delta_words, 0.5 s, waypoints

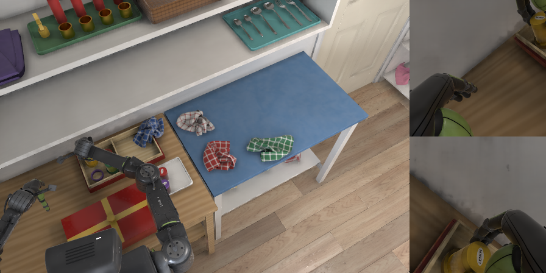R -592 1329 767, -1 100 0, -52 0 85, 35, tips 15 20 124, 24 70 126, 7 71 125, -10 43 56, -22 42 51. L -705 1269 541, 0 100 0, 44 0 -90, 96, tips 15 12 123, 21 -106 124, 4 -106 125, -13 -107 122, -28 -104 102. Base. Camera 2206, -3 84 54, 100 4 0

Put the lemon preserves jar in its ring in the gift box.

R down 13 close 15t503524494i498487497m499490497r500500500l501499501 L right 0
